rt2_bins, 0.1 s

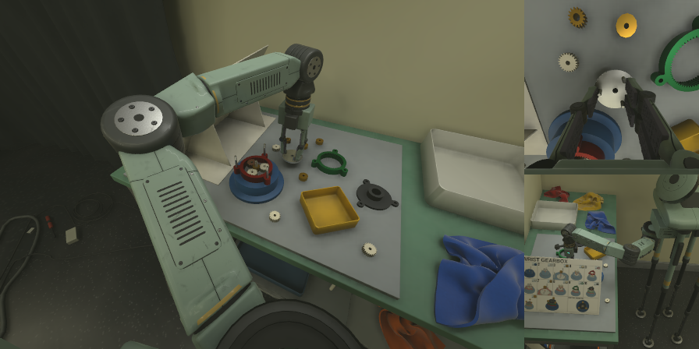R 742 95 61, -1 0 -100, -14 -99 0, 39. Base. Head 18 45. Camera 234 25 458, 67 22 -71, 31 -95 0

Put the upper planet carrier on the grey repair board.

0 128 128 125 128 128 128 190 128 128 128 128 128
